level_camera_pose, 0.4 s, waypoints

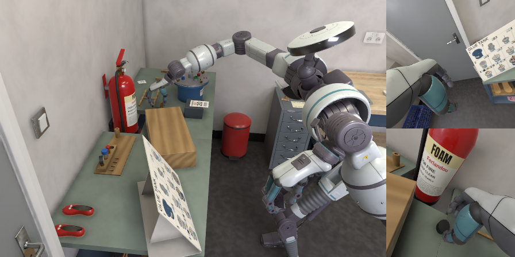R -196 936 1667, 0 100 -1, -99 0 17, 53, tips 21 21 154, 34 95 155, 9 95 155. L 261 624 579, 0 100 0, 95 0 33, 40, tips 21 -27 153, 30 -88 155, 6 -88 154. Base. Camera 1006, 2 56 83, 100 -3 0
R451734667500600499401500517053t500500500i500500500m500500500 L565656395500600500595500533040t500500500i500500500m500500500 B500500500

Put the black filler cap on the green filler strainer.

R451736667499600499401499517053 L565656395500600500595500533041
